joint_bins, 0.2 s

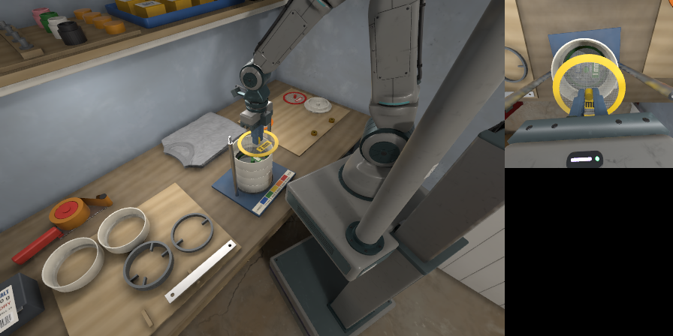R joints -35 13 3 129 -1 39 13, 348 220 230, -1 -1 -100, 42 -91 0, 15. Torso joints 595. Base. Camera -195 511 736, 62 -30 -73, -47 -88 -3

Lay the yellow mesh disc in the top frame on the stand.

128 139 128 121 127 124 129 1 128 128 128 128
